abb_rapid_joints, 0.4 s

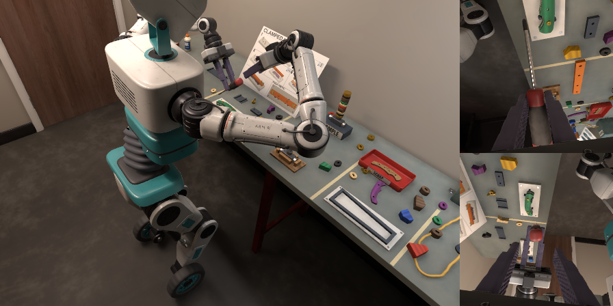R joints 92 57 -62 113 -54 77 -28, 384 -90 320, 0 71 -71, -100 0 0, 56. L joints 86 53 -78 120 110 -61 154, 386 41 191, 0 -66 -75, 100 0 0, 27. Torso joints 324. Base. Camera -319 -832 889, 46 55 -70, 80 -60 5
T_ROB_R: MoveAbsJ [92.4,57.3,-62.4,113.2,-54.5,76.6,-27.7], vmax, fine, tool0;
T_ROB_R: g_MoveTo 55.7;
T_ROB_L: MoveAbsJ [85.8,53.2,-77.9,120.2,109.7,-60.7,153.7], vmax, fine, tool0;
T_ROB_L: g_MoveTo 27.3;
Set_torso [324.0];
Set_base [0.0,0.0,0.0];

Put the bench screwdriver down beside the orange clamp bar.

T_ROB_L: MoveAbsJ [85.9,53.2,-77.9,120.4,109.6,-60.6,154.0], vmax, fine, tool0;
T_ROB_L: g_MoveTo 0.1;
Set_base [-22.2,1.6,-10.9];
